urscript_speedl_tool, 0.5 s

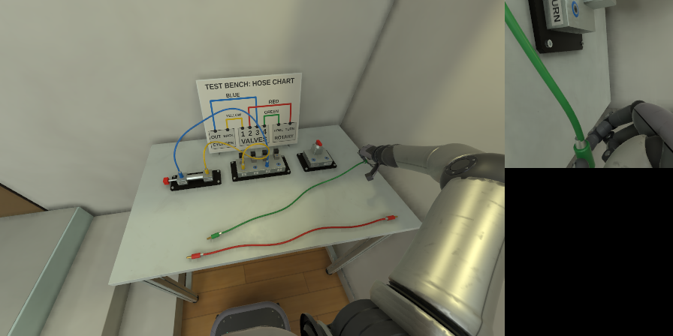R 470 526 507, 48 85 21, -35 -3 93, 3, tips 15 27 90, 16 48 92, 5 37 54, -9 36 48. Base. Camera 581, 0 74 67, 100 0 0

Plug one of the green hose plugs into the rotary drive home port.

speedl(in_tool([0.003, 0.013, -0.101, -0.16, 0.33, 0.60]), a=5)
rq_move(255)
set_thumb([0.000, 0.000, 0.000])
set_index([0.000, 0.000, 0.000])
set_middle([0.000, 0.000, 0.000])
set_ring([0.000, 0.000, 0.000])
set_base([0.000, 0.000, 0.000])
